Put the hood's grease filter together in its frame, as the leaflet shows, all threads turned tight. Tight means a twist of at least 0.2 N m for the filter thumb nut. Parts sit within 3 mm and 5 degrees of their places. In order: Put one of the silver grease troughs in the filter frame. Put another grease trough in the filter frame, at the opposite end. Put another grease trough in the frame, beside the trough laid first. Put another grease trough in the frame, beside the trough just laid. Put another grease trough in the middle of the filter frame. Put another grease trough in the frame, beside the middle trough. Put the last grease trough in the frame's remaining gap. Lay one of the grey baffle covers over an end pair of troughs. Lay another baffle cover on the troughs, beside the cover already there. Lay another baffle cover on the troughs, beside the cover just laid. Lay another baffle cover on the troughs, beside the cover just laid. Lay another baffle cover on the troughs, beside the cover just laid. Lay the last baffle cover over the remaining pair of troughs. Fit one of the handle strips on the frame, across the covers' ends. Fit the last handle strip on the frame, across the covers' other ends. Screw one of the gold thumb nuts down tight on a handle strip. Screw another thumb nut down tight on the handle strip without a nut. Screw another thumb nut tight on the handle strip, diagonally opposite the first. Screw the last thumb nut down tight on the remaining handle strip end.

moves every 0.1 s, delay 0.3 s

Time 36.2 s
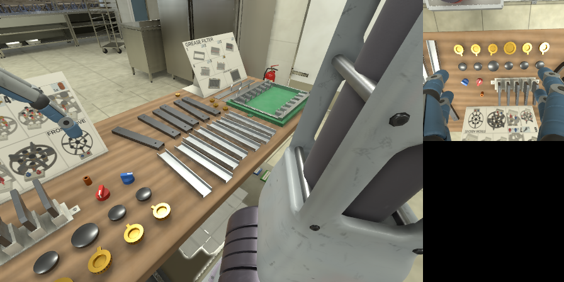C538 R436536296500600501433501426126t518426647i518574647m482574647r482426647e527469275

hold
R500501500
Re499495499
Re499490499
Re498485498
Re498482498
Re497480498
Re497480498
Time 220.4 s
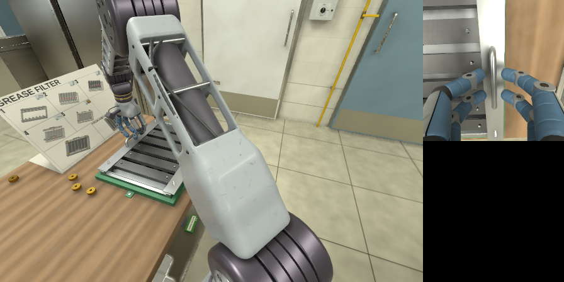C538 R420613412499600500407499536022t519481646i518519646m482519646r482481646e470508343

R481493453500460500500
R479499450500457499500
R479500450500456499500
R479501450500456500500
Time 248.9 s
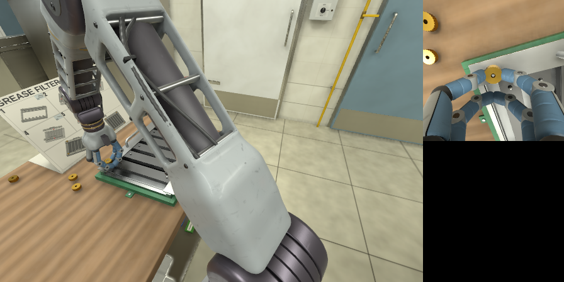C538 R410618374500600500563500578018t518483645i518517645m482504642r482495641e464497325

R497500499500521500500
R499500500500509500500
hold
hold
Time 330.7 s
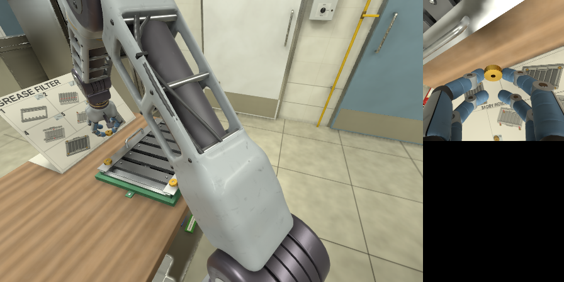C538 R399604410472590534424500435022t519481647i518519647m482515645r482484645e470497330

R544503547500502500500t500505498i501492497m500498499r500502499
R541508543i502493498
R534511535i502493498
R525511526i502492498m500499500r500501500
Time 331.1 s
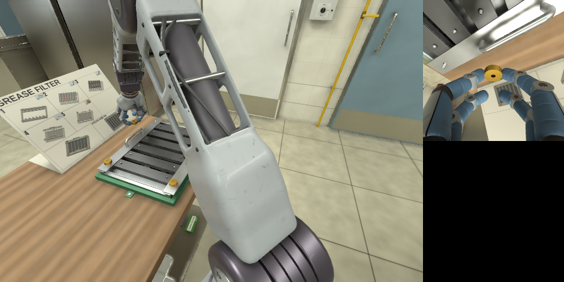C538 R418604429472590533423500436021t519482647i518519647m482514645r482485645e478500340

R515508516t500507498i502491497m500497499r500502499
Ri502490497r500503499
Ri502491497r500502500
Rt500505498i502492497m500501500r500499500
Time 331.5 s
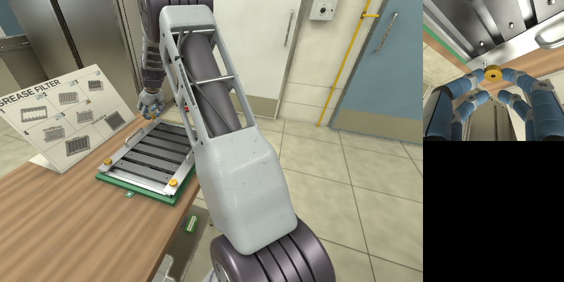C538 R432608444472590533422500437021t519481647i518519647m482514645r482485645e484505349

Rt500504499i502493498m500503501r500497501
Rt500503499i502495498m500504501r500496501
R497502504500499500500i502496498m500504501
R495503507i502495499m500502501
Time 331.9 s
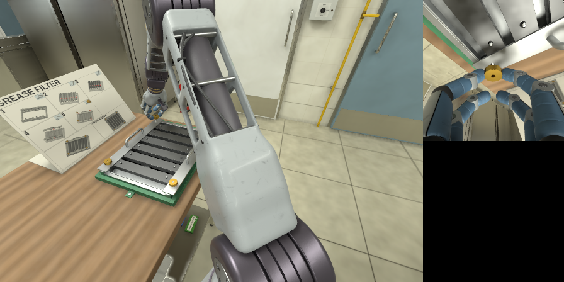C538 R434609446472590534422500437021t519482647i518519647m482511644r482487644e485506350

R494505508t500506498i502492498m500498500r500502500
R495504506500501500500t500509497i502488496m500493498r500506498
R497505504i502487496
R499505502t500507498i502490497m500497499r500503499
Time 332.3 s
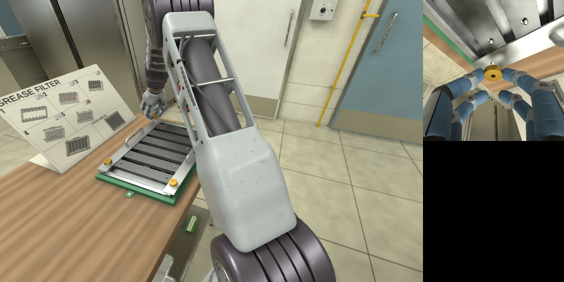C538 R433610447472590534423500436022t519481647i518519647m482515645r482484645e484508351

R500505501t500505499i502492498m500502501r500498501
R500505500t500504499i502493498m500505502r500496502
R500505500i502494499m500505502r500495502
R500505500t500503498i502495498m500504501r500496501
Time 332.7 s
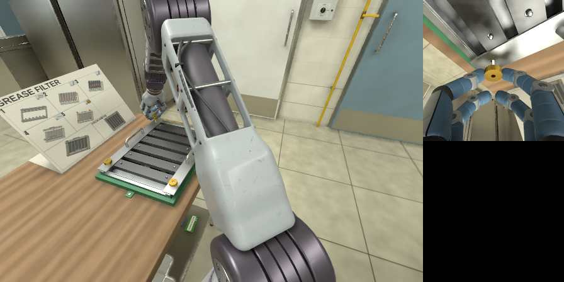C538 R432612449473590534422500437020t519482647i518518647m482509644r482489644e483510353

R500506500t500503499i501496499m500503501r500497501
R500505500i501496498r500497500
R500504500i501495498m500501500r500499500
Ri501494498
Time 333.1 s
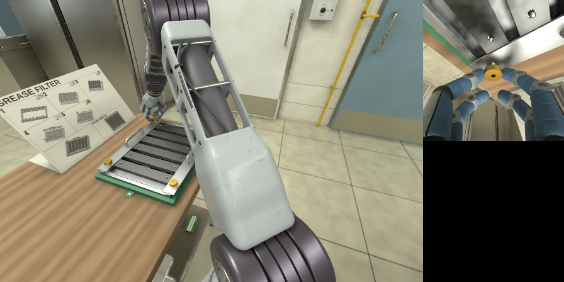C538 R431614449473590534422500437021t519481647i518519647m482514646r482484646e482511354

Ri501495499
Rt500504498i501493498m500498499r500502499
Rt500505498i501492498r500503499
Rt500502499i501496499m500499500r500501500
R500500500500498500500t500500501i500501500m500501501r500499501
R502500497t500499501m500502501r500497501
R506500492500500500500t500499500i500501500m500502500
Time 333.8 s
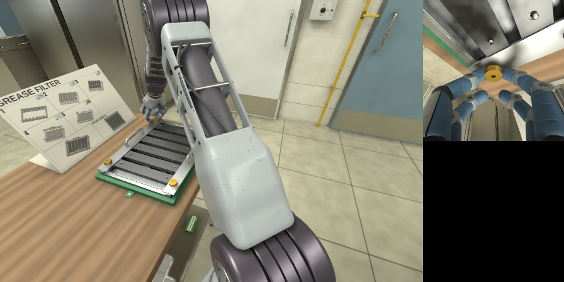C538 R431615449472590534422500437021t518482647i518519647m482515645r482484645e482512354

R510500493500502500500t500499500i500501500m500503500r500497500
R513500501t500498500m500503500r500497500
R508500508t500497499i500502499m500504500r500497500
R495500510m500504500
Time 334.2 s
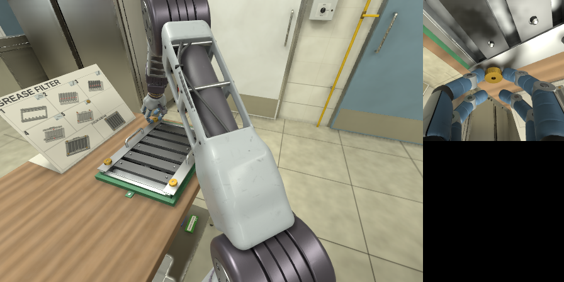C538 R432616448472590533423500436024t518480647i518521647m482516646r482482646e483511353

R488500512i500498499
R489499517i500495499
R488500511i500494499
R481500496i500492498
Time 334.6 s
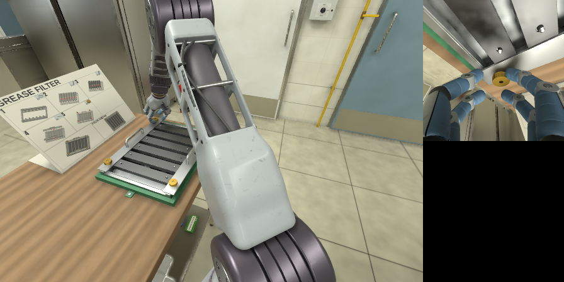C538 R435616449472590533422500437032t518478647i518526647m482520646r482479646e484511354

R483500484i500492498
R498499485i500498500
R510500487i500501501m500500501
R511500484t500505500
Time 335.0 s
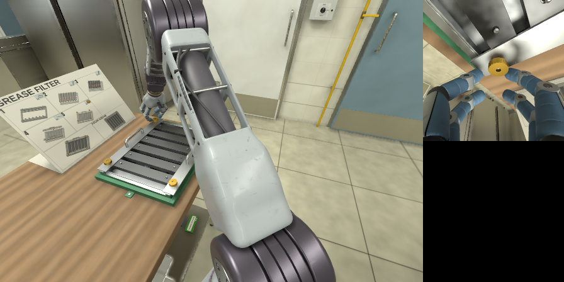C538 R429616452473590534422500437029t518477646i518523646m482522646r482479646e481515356

R511500489t501506499
R518500504t501508499
R516501515
R502501515t500501500
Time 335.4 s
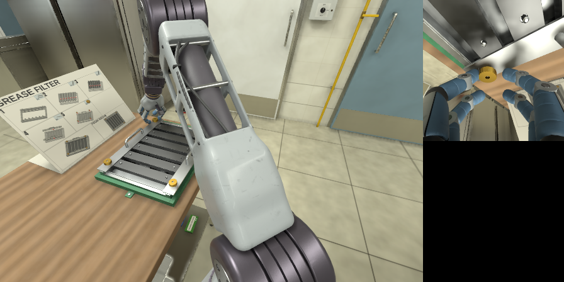C538 R430615446472590534422500437032t518473647i518521647m482522647r482479646e482510352

R489500513t500498500
R489499517
R489500511i500494499
R482500496i500493498
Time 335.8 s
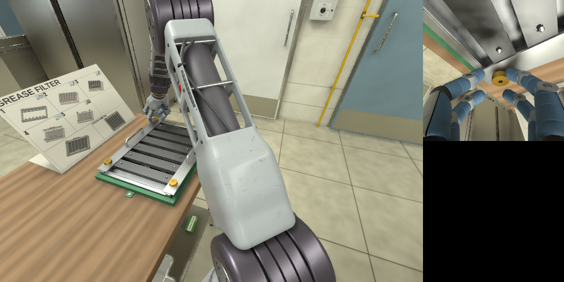C538 R435616449472590533422500437029t519480647i518526647m482522647r482479646e484511354

R483500485i500493498
R498500485i500499500
R511500487
R511500483t500505499i500502501
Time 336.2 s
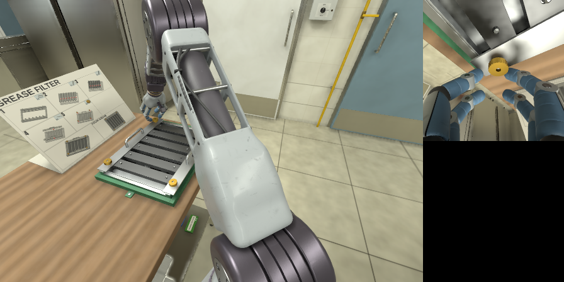C538 R429616452473590534422500437028t519478647i518522647m482522647r482479646e481515356

R511500489
R518500504t500507499i500501500
R516501515t500506499
R502500515t500501500r500499501
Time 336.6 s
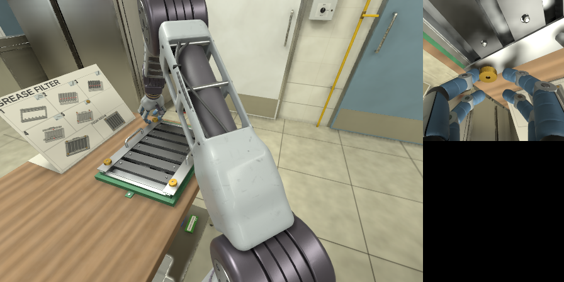C538 R430616446472590534423500437031t519474648i518521647m482522647r482479646e482510352

R489500513t500499500
R489499517t500498500i500496499
R488500511i500494499
R482500495i500492499
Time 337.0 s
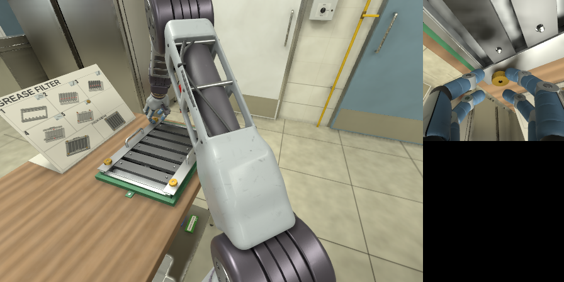C538 R435616449472590533422500437030t519480647i518526647m482522647r482478646e484511354

R484500484i500493499
R499500485i500499500
R510500487
R510500484t500505499i500502500
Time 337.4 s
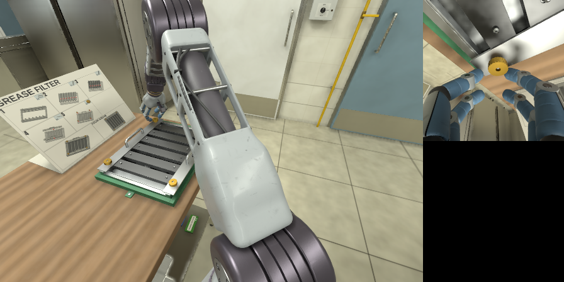C538 R429616452473590534422500437028t519478647i518522647m482522647r482477647e481515356

R511500489
R518500504t501507498
R516500515t501507498
R502501515t500501500
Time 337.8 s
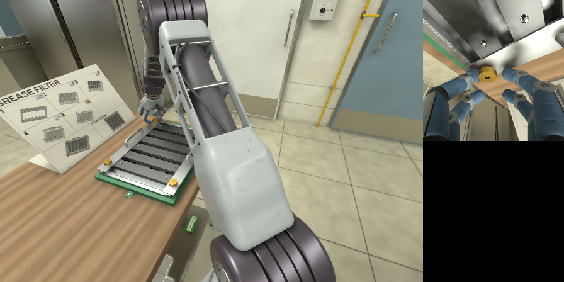C538 R430616446472590534423500437032t518473648i518521647m482522647r482477647e482510352

R490500513
R490500517t500498501
R488500511i500494499
R481500496t500499500i500492499
